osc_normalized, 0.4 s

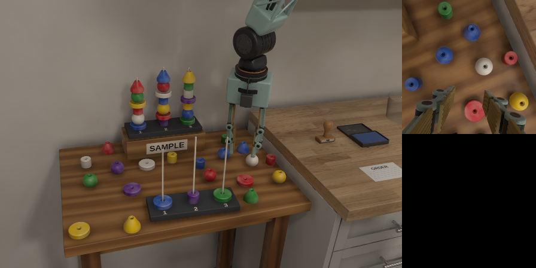R 776 239 101, 7 -4 -100, -53 -85 0, 54. Base. Camera -197 729 720, 83 -30 -47, -31 -95 5

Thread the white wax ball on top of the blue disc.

[0.210, -0.295, -0.178, 0.049, 0.089, -0.047, 0.39, 0.000, 0.000, 0.000]
